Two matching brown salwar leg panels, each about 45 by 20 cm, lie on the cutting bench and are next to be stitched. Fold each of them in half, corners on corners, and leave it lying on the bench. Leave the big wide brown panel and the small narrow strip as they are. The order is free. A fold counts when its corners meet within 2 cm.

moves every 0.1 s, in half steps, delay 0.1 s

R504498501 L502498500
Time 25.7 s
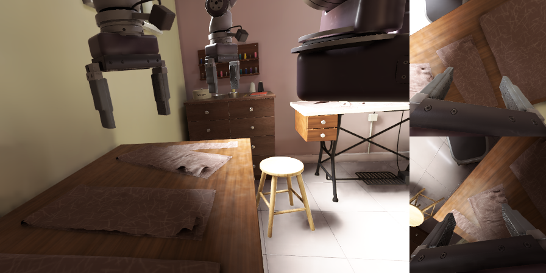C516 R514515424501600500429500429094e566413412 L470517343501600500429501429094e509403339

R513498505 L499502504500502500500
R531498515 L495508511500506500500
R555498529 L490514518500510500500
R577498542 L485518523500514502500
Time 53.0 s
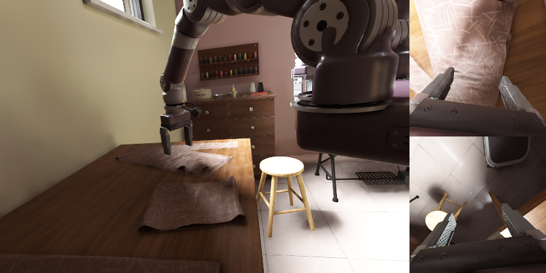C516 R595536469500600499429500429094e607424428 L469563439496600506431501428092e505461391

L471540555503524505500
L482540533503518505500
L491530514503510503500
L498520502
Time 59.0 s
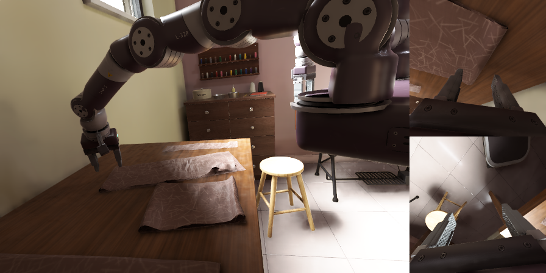C516 R595536468500600499429500429094e607424428 L414565418488591539405500470059e478484368

L500518498
L498526498
L498528498
L500528498
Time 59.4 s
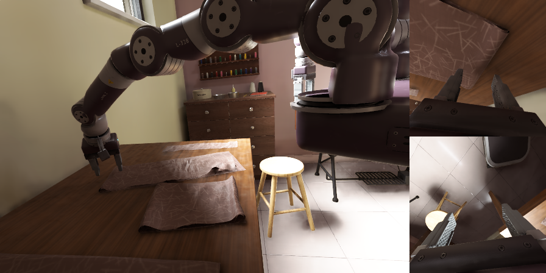C516 R595536468500600499429500429094e607424428 L413570418488591539405500470059e477489368

L500522498
L502516498
L502510498
hold
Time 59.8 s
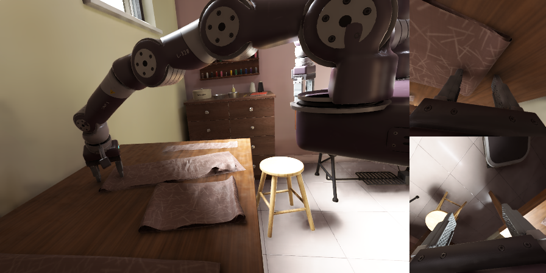C516 R595536468500600499429500429094e607424428 L413574418488591539405500470059e477493368

hold
L502504500
hold
hold
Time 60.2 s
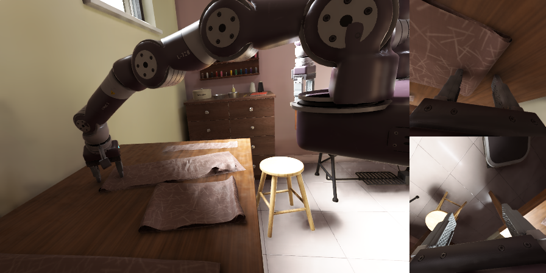C516 R595536468500600499429500429094e607424428 L413574418488591539405500470059e477493368

L508502502500500500488
L512502503500500500476
L516502503
L516502502500500498490
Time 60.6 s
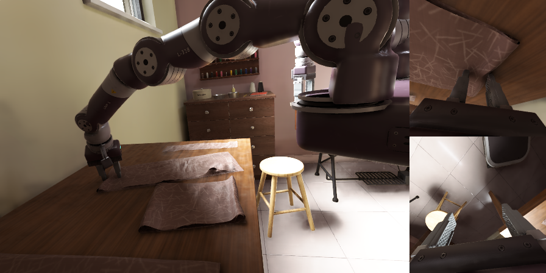C516 R595536468500600499429500429094e607424428 L414574419488591539405501470035e477492369

L516502502501500496490
L516502503501500494490
L518502504502500492490
L518502504502500492492
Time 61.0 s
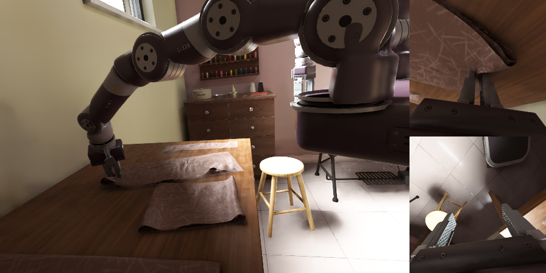C516 R595536468500600499429500429094e607424428 L417574420491591540405504469015e478490369

L518502502502500490492
L518502502502502490500
hold
L508502500501500496500
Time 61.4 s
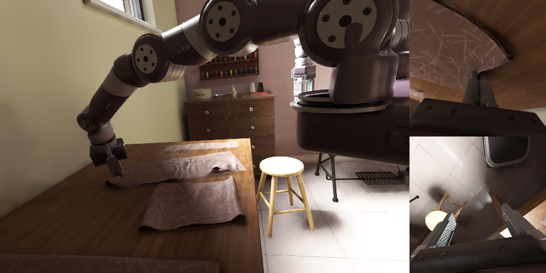C516 R595536468500600499429500429094e607424428 L420574420496591541405509470006e478491369

L506502499
L504502499500500498495
hold
hold
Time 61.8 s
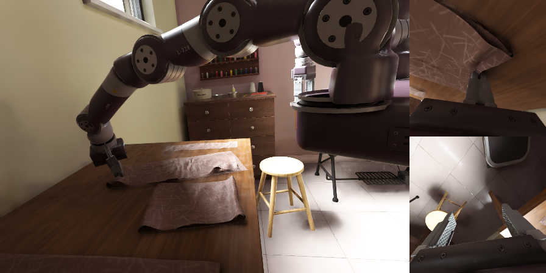C516 R595536468500600499429500429094e607424428 L420574420497591542405510470003e477491369

hold
L508488500498500500500
L514472501
L520454502498502502500
L526442502495504503500
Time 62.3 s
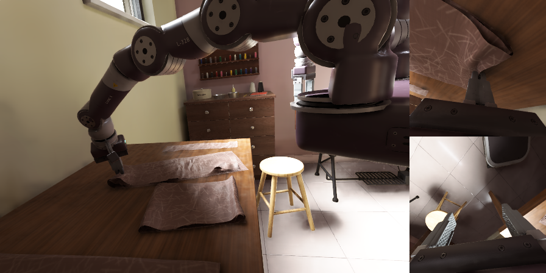C516 R595536468500600499429500429094e607424428 L422569421496591541405509470003e479484369

L536430502493508505500
L548426505490512508500
L560428507487514512500
L568436509485516513500
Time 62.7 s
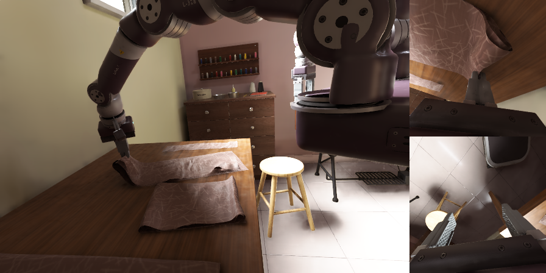C516 R595536468500600499429500429094e607424428 L432554422493593535403501477003e486464371

L574446508484520515500
L578454509484522517500
L584462510488520518500
L588472509491520521500
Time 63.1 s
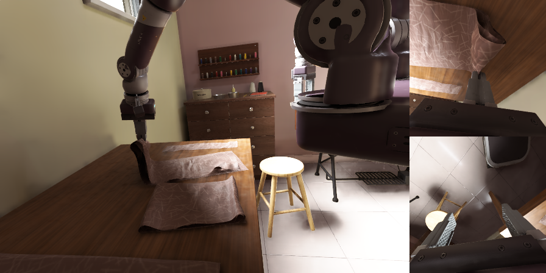C516 R595536468500600499429500429094e607424428 L446545424486595527401488490003e496451373

L588482509494522519500
L590490510498522518500
L590500510503520515500
L590506510508520512500
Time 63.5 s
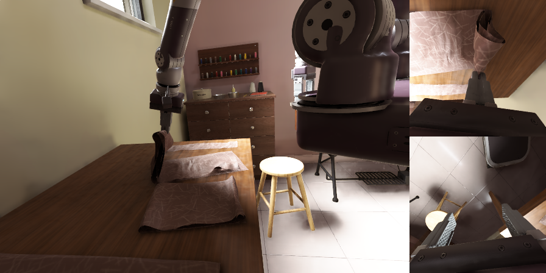C516 R595536468500600499429500429094e607424428 L468543426475593528404472507003e513439374

L584512508508518508500
L576518509509514504500
L576526509510512502500
L580534510512510503500
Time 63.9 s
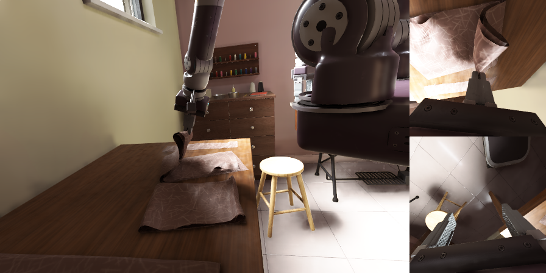C516 R595536468500600499429500429094e607424428 L482546428474590536407467515003e519438374

L584540510512506501500
L580548510509504496500
L570552507508504493500
L556550506506504493500
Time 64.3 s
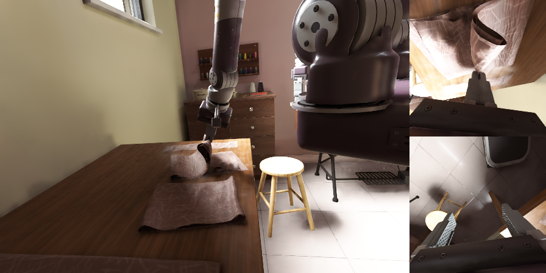C516 R595536469500600499429500429094e607424428 L499556430476587544407466517003e525442379

L542544503503502495500
L529534500501502496500
L516520500501500496500
L507508497
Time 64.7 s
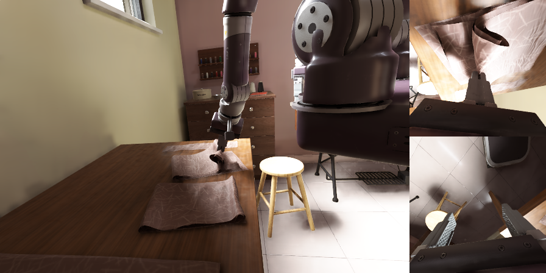C516 R595536469500600499429500429094e607424428 L507565431480587545406469517003e527449385

hold
hold
L500498498
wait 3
L509498498502502500500
L521498498502502498500
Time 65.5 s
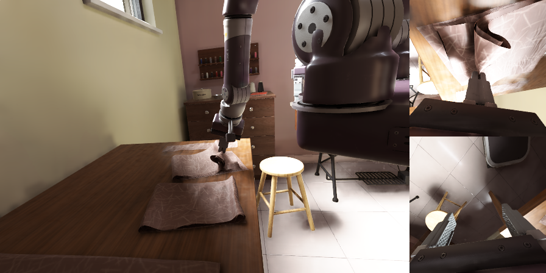C516 R595536469500600499429500429094e607424428 L508566431481587546406470517003e528450385

L528498502501500496500
L528498502501500496500
L526498502503502497500
L520498500503502497525
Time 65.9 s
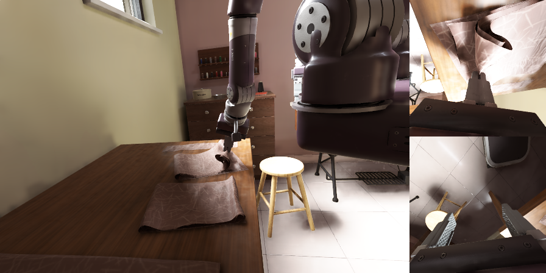C516 R595536469500600499429500429094e607424428 L513566432482587546406472517003e530450386

hold
hold
hold
L502498498498500500500
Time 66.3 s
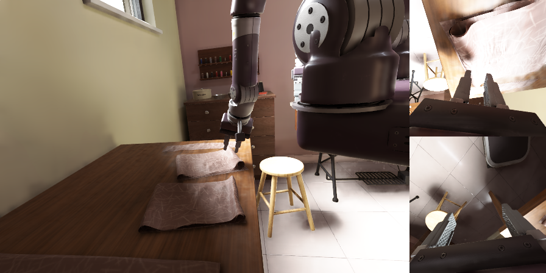C516 R595536469500600499429500429094e607424428 L516566432484587547405473518028e531449386

L506492499495498497500
L513484499487496493511
L515474495480496489500
Re500500498 L518462494472496486518e506458501
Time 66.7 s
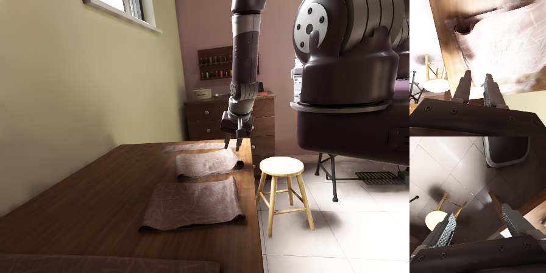C516 R595536469500600499429500429094e607424428 L517564432486589543404476517038e532447386

L514454491468496487500
L507450487466496488500
L500448484465496490500
L496450483467498491500
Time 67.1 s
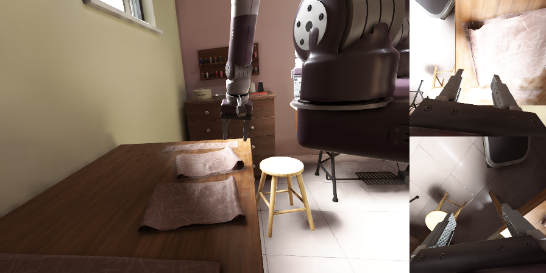C516 R595536469500600499429500429094e607424428 L520553430495598518402491518056e533438384

L495460485473498492500
L494472489481500494503
L495486493488500497500
L499494496
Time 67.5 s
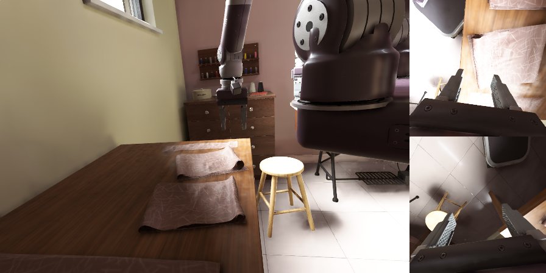C516 R595536469500600499429500429094e607424428 L519546428500600502402499518059e533436384

hold
hold
hold
hold
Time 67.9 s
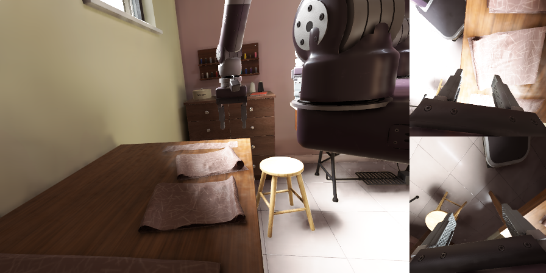C516 R595536469500600499429500429094e607424428 L519546427500600499402500518059e533436385

L493506492
L487516485
L482528478
L479538473
L478548471
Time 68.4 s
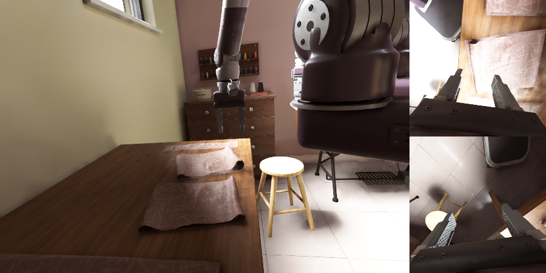C516 R595536469500600499429500429094e607424428 L516549425500600499402500518059e531437385

L478554471
L479560473
L484562478
L491556486
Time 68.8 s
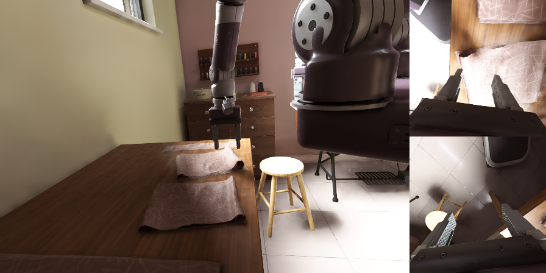C516 R595536469500600499429500429094e607424428 L512562419500600499402500518059e525444388

L496546491
L499534494
L501522496
L503512495
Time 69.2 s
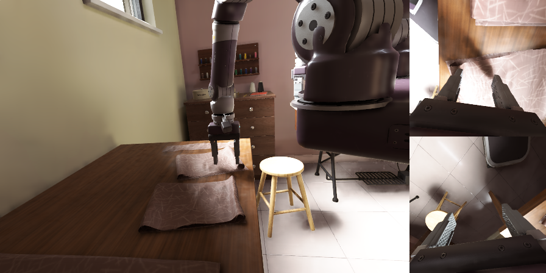C516 R595536469500600499429500429094e607424428 L510572417500600499402500518059e522452391

L506502493
L505488495
L500474498
L498456500
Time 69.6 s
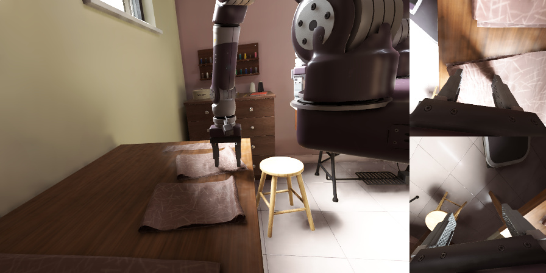C516 R595536469500600499429500429094e607424428 L511573417500600500402500518059e523452391

L495442503
L489430506
L483422511
L481426512
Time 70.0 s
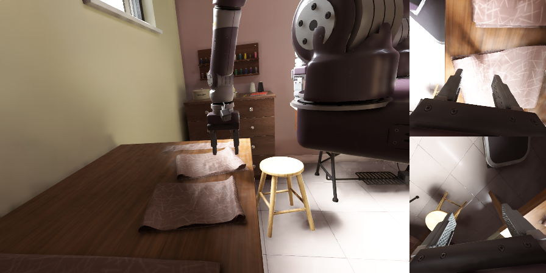C516 R595536469500600499429500429094e607424428 L510561418500600500402500518059e524444387

L479436514
L481452512
L486468509
L491482504
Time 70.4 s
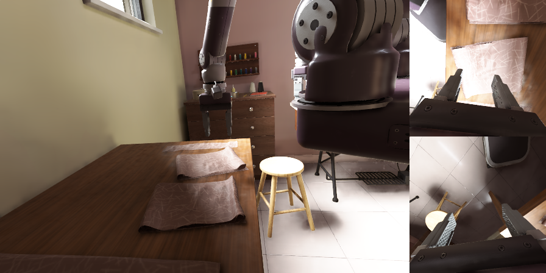C516 R595536469500600499429500429094e607424428 L506548421500600500402500518059e525436382

hold
hold
hold
hold
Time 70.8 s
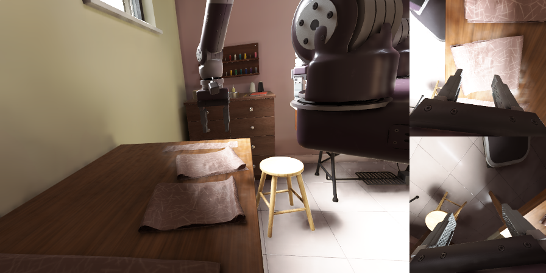C516 R595536469500600499429500429094e607424428 L504545421500600500402500518059e525436381

hold
hold
hold
hold
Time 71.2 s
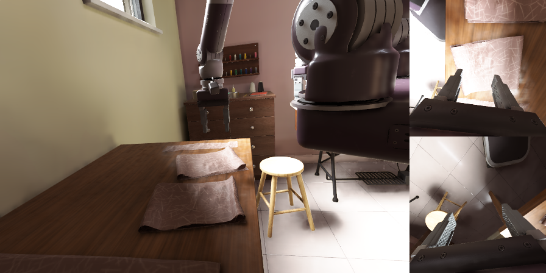C516 R595536469500600499429500429094e607424428 L504546421500600500402500518059e525436381

hold
hold
hold
hold
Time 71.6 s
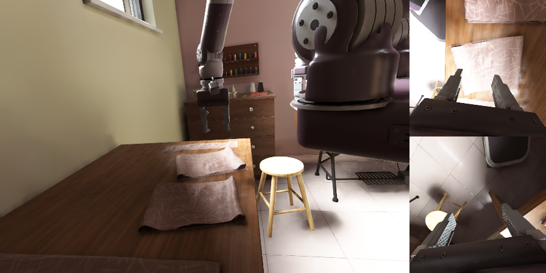C516 R595536469500600499429500429094e607424428 L504546421500600500402500518059e525436381

done
